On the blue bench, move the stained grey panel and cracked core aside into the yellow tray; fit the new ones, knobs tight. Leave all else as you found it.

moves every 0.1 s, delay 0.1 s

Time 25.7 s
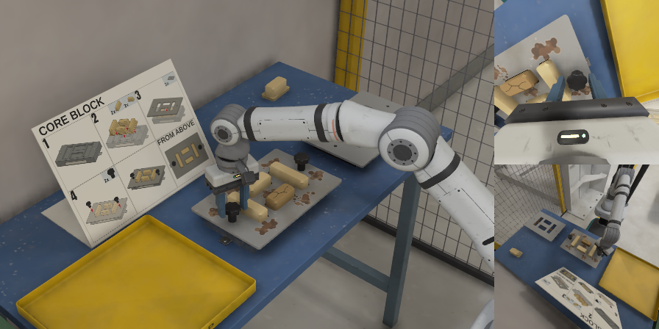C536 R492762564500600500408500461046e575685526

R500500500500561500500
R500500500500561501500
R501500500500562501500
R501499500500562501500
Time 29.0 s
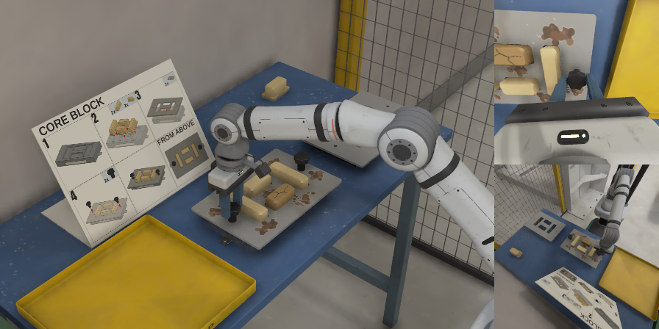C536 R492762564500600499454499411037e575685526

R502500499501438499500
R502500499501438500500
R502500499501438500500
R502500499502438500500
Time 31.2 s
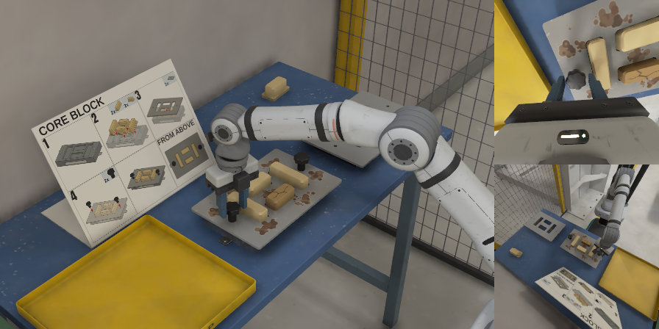C536 R492762564500600499582500557046e576685526

R500500500500554500500
R500499499500560500500
R500499499500561500500
R500500500500561500500
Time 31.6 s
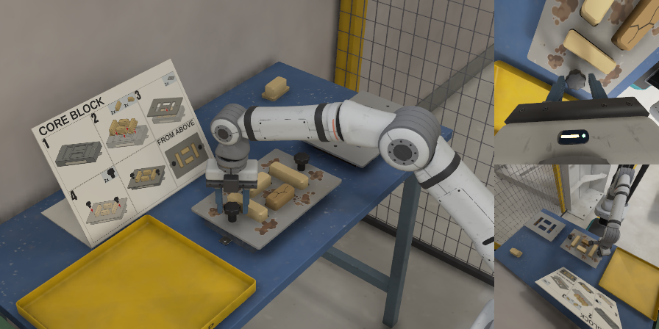C536 R492762563500600500599500484046e575685526

R500500500500561500500
R500500500500561500500
R500499500500561501500
R501500500500561501500
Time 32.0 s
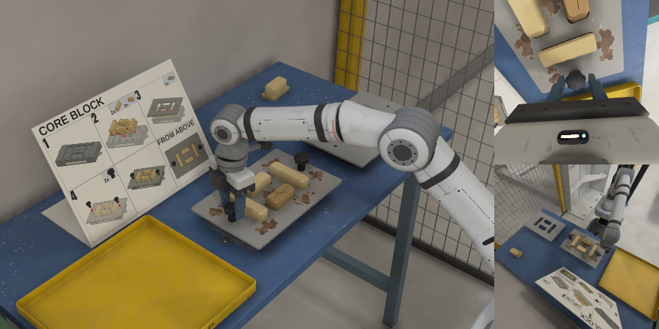C536 R492762563501600500549500413046e575685526

R501500500499562500500
R500500500499562500500
R500500500500561500500
R500499500500561500500
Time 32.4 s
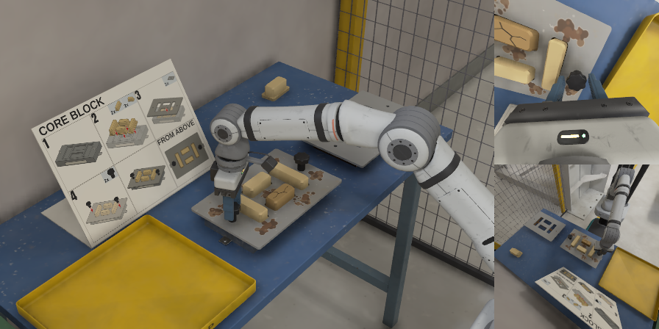C536 R492762564501600500462500408046e575685526

R500499500500561501500
R500500500500561501500
R500500499499561500500
R500500500499561500500
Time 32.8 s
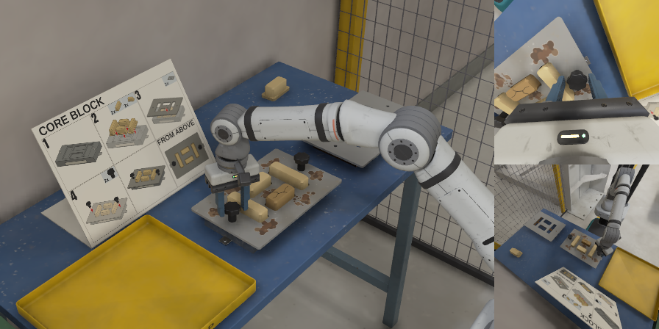C536 R492762563500600500404500472046e576685526

R500500501500548500500
R501499500500524500500
hold
hold
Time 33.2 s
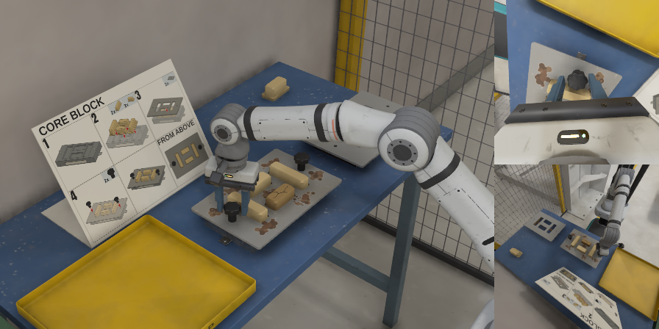C536 R492762564501600499404501527046e575685526

R500500500500500501460
R500500500500500501460
R500500500500500500460
R500500500500500500460
hold
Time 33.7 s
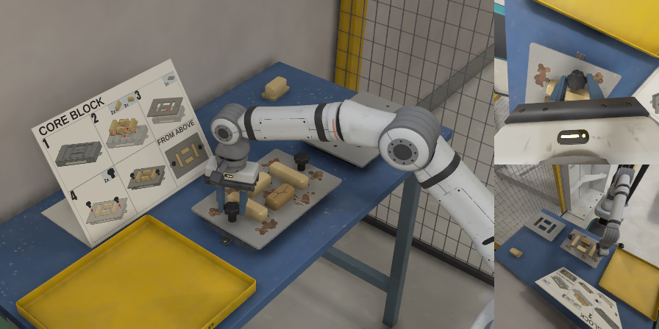C536 R492762564500600499404500527038e575685526

hold
R502499499500495499500
R502499499501475499500
R502499499501452499500
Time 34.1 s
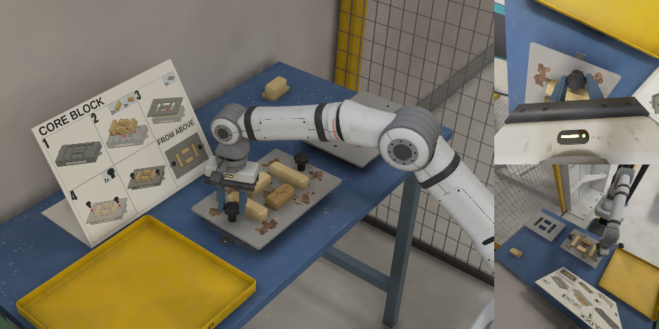C536 R492762564500600500403500524037e576685526

R502499499501441499500
R501499499501439499500
R501499499501438499500
R501499499501438499500
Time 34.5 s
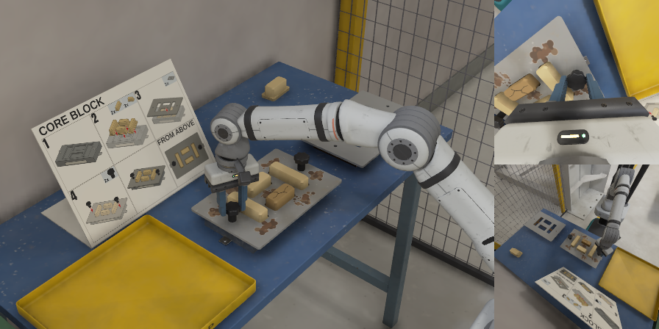C536 R492762564500600499413499450037e575685526

R501499499501438500500
R501499499501438500500
R501499499502438500500
R501499499502438500500
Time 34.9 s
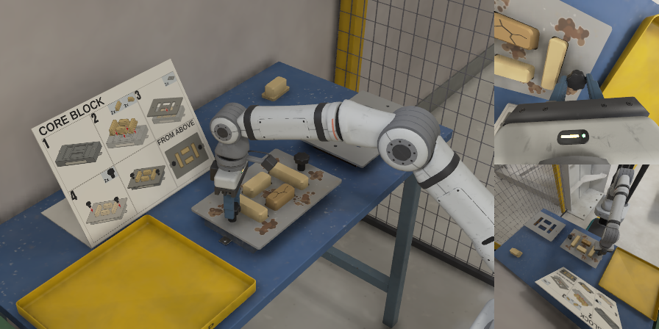C536 R492762564500600499485499401037e575685526

R501499499502438500500
R501499499502437500500
R501499499501437501500
R501498499501438501500
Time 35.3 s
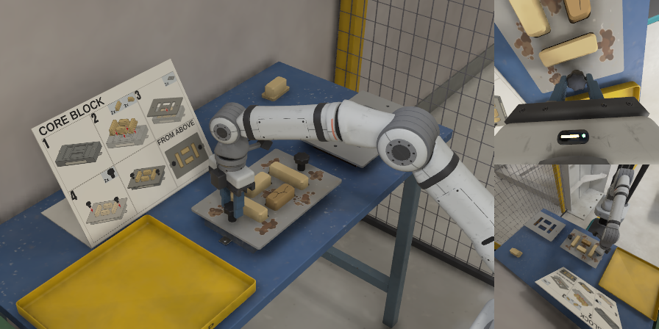C536 R492762564501600499568498427037e575686526

R501498499501438501500
R501497499501438501500
R501497499501438501500
R501496499501442501500
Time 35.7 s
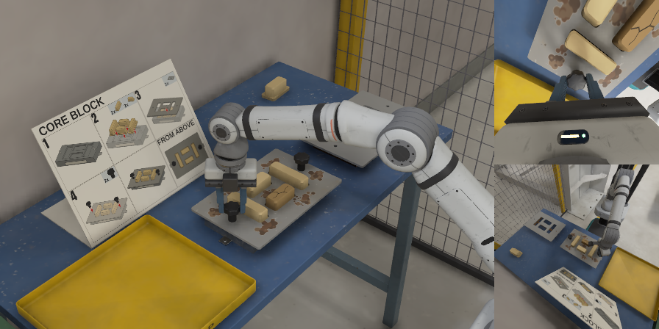C536 R492762564501600499600499508037e575686526

R501497499500463501500
R501499499500486500500
hold
hold
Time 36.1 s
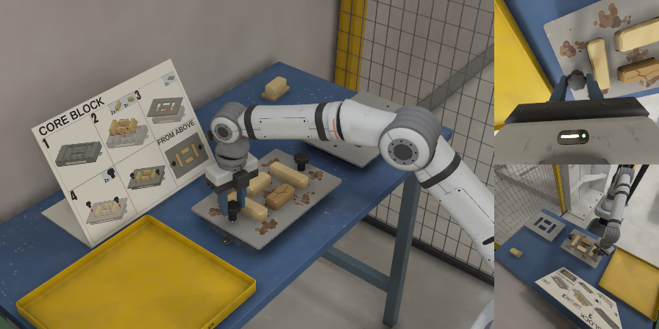C536 R492761564500600500581500559037e576685526

R501487499499506499500
R503474501499514500500
R512470508500531500500
R524476517500546500500
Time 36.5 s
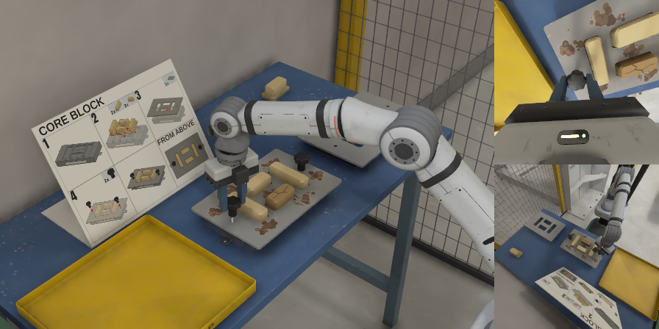C536 R493756564500600500586500552037e577684525

R535487525499555500500
R542495530500557500500
R544500533500557500500
R544501533500557500500
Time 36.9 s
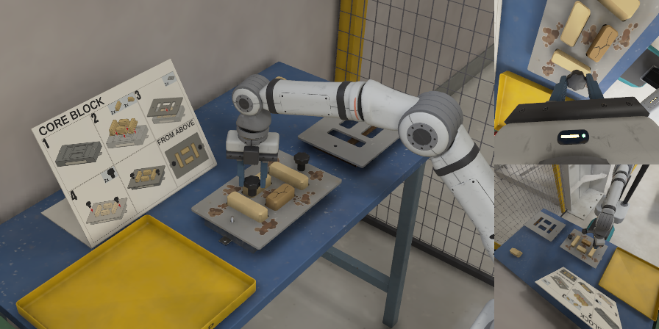C536 R506749574500600500598500479037e586677528

R545501533500558500500
R546500532500558500500
R545500532500557500500
R545501532499557500500
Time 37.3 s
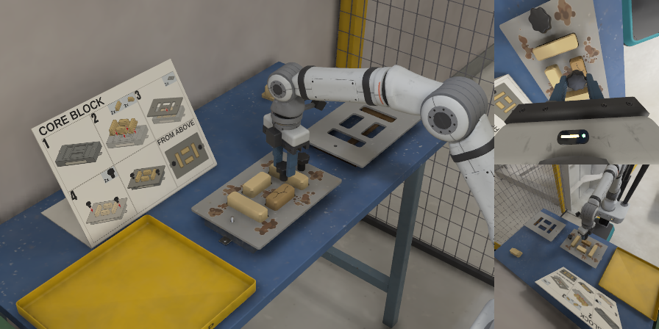C536 R524750588500600500549500413037e596672531

R545501532499557499500
R545501533500558499500
R544501532500558500500
R543503531500557500500
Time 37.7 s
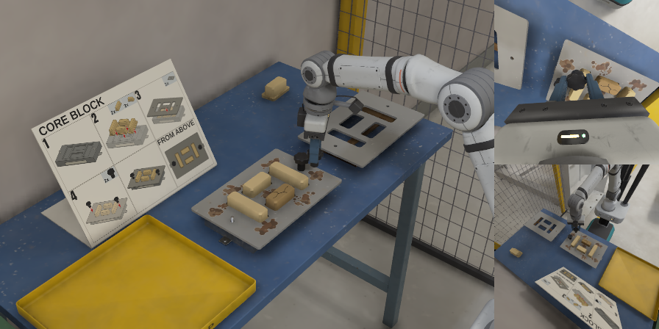C536 R543750602500600499468499405037e605670536

R537511527500557500500
R529523521500556500500
R517536512500552500500
R507543505500546500500
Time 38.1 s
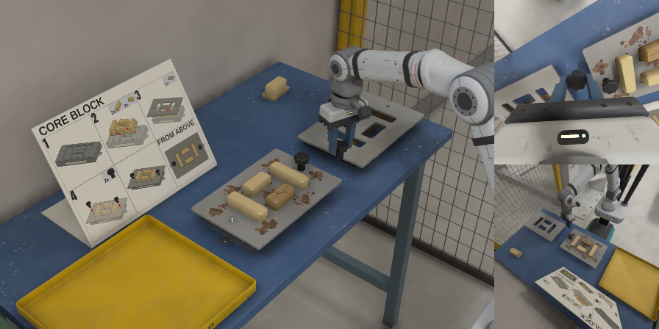C536 R558755614500600499408499461037e610670541

R501538501500535500500
R500527500501523500500
R501518500501511500500
R500513500500504500500
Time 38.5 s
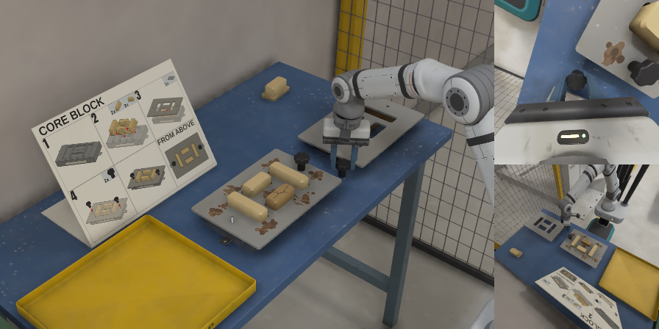C536 R560771615500600500401500513037e608674545

R500507500
hold
hold
R500501499500500500515
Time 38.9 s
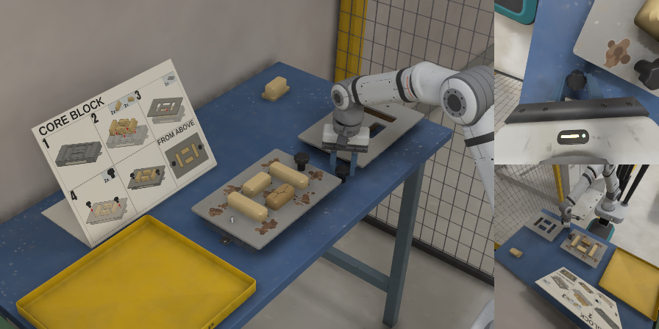C536 R560774615500600500401500517037e608675546

hold
hold
R500500500
hold
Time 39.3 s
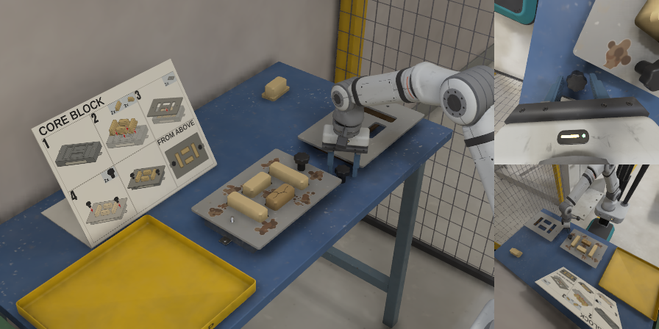C536 R560775615500600500401500517052e608675546

hold
R500493500500507500500
R500481500500518500500
R500468500500531500500
R500457500500542500500
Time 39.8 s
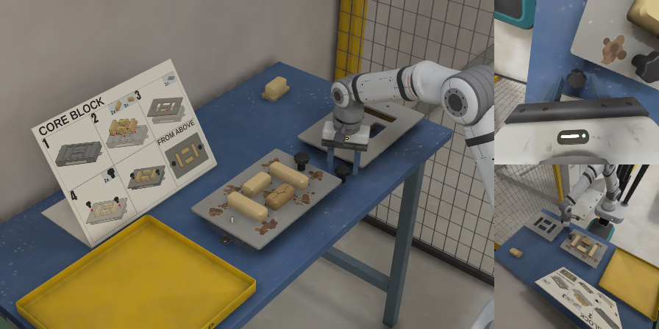C536 R560771615500600500404500528052e608674545

R495457500500548500500
R487464499500549501500
R476477498500547501500
R466488498500546500500
